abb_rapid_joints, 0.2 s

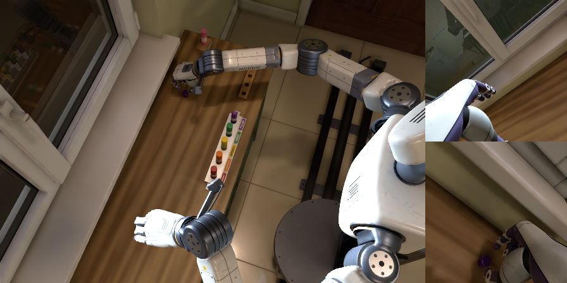R joints 62 33 -61 65 46 -58 31, 734 -258 812, 0 0 -100, 100 0 0, 22, tips 15 21 124, 15 72 126, 7 43 74, -10 40 66, -21 39 60. L joints 96 59 -56 104 76 -100 39, 539 307 1171, 0 0 -100, -100 0 0, 96, tips 15 12 123, 21 -106 124, 4 -106 125, -13 -107 122, -28 -104 102. Torso joints 641. Base. Camera 380 467 2144, 13 -38 -92, -94 -33 1
T_ROB_R: MoveAbsJ [62.0,33.1,-61.3,65.2,45.8,-58.1,30.8], vmax, fine, tool0;
T_ROB_R: g_MoveTo 21.9;
T_ROB_R: Set_thumb [14.9,21.0,124.4];
T_ROB_R: Set_index [14.9,72.5,125.8];
T_ROB_R: Set_middle [6.7,43.5,74.3];
T_ROB_R: Set_ring [-9.9,40.2,66.3];
T_ROB_R: Set_little [-21.1,38.9,59.5];
T_ROB_L: MoveAbsJ [95.8,58.6,-56.1,103.8,76.1,-99.9,39.3], vmax, fine, tool0;
T_ROB_L: g_MoveTo 96.0;
T_ROB_L: Set_thumb [15.1,12.0,123.1];
T_ROB_L: Set_index [21.1,-105.7,124.2];
T_ROB_L: Set_middle [4.0,-106.2,125.3];
T_ROB_L: Set_ring [-12.5,-106.9,121.5];
T_ROB_L: Set_little [-28.1,-104.4,102.2];
Set_torso [640.8];
Set_base [0.0,0.0,0.0];

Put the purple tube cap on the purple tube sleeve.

T_ROB_R: MoveAbsJ [61.7,33.0,-61.4,64.9,45.7,-57.7,30.8], vmax, fine, tool0;
T_ROB_R: g_MoveTo 22.3;
T_ROB_R: Set_thumb [15.0,20.9,124.4];
T_ROB_R: Set_index [14.9,72.3,125.8];
T_ROB_R: Set_middle [6.6,43.5,74.5];
T_ROB_R: Set_ring [-10.0,40.0,65.9];
T_ROB_R: Set_little [-20.8,38.8,59.6];
Set_base [0.0,0.1,0.0];
